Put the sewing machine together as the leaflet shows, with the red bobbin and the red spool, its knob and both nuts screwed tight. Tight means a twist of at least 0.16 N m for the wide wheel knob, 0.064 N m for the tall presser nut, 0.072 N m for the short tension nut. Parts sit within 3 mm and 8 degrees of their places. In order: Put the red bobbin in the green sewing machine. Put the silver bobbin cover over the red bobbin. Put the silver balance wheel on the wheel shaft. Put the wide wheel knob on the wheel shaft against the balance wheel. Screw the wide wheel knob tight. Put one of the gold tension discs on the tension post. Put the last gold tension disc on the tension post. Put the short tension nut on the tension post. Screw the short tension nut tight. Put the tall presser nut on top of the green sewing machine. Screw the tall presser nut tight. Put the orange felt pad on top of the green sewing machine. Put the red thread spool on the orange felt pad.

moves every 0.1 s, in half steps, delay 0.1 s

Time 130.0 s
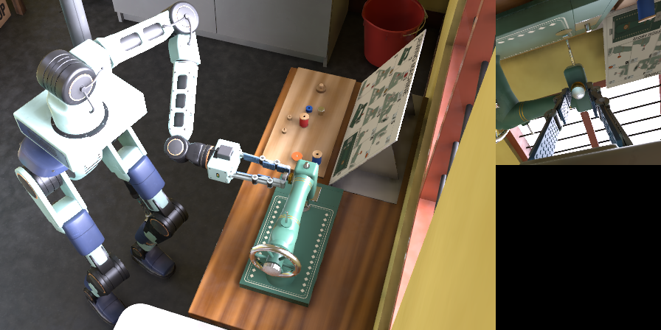C553 R510851508595502469531508595034e442807606

R500500500398500533500e444562522
R500500500399500532500e473530508
R500502500410500529500e494504503
R499502501445500517500
Re501496501
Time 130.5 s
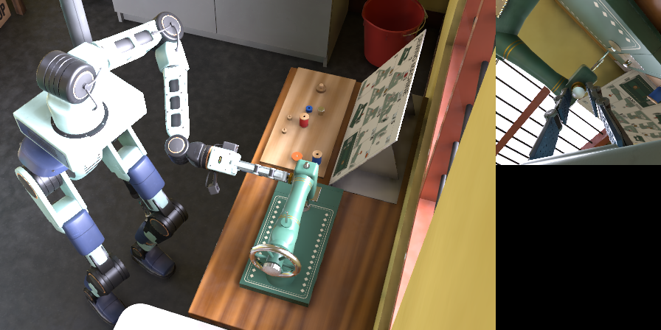C553 R510851508595501468514588546034e431820611

R500500500
R501500499501500501479
hold
R500500500500500500500
hold
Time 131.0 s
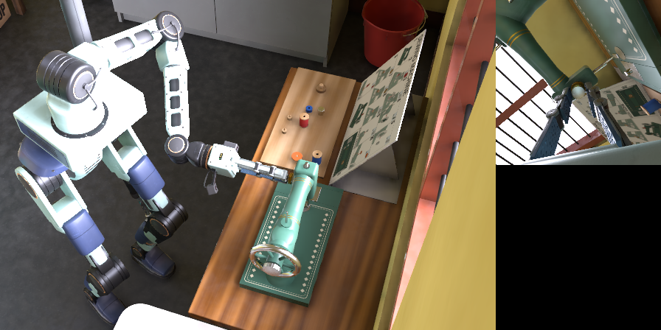C553 R510851508595501468511592538025e431819611

hold
hold
R500502500507500498500
R500502500543500486500
R500502500583502473500e553436478
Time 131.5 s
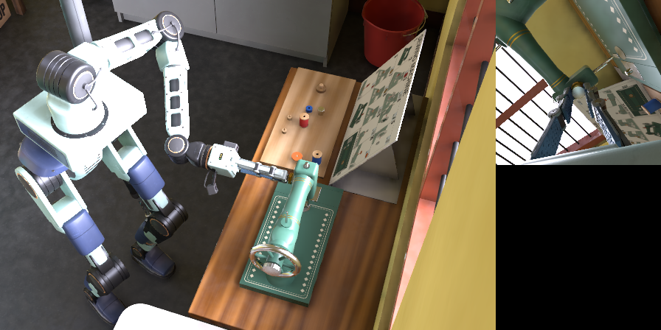C553 R510851508595501468512591539024e431819611

R500502500602502467500
R500502500604502465500
R500502500606500465500e562426451
R500502500606500465500
R500502500605500467500
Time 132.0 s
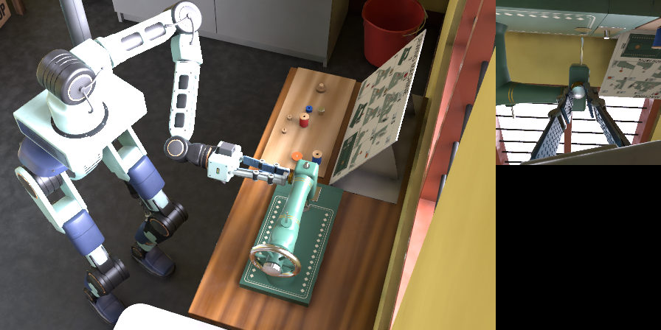C553 R510851508595501468531522593024e447800602

R499502499606500465500e550432435
R499502499605500467500
R499502499605500467500
R499500499605500467500e532450431
R499500499605500467500e517470461
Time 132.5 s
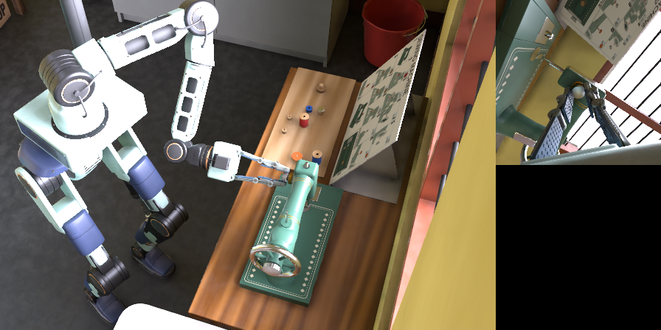C553 R510851508595500469519420557024e462780580

R499500499602502467500e505488486
R499500499597502470500e501492493
R499500499562500481500
R499500499522500494500
hold
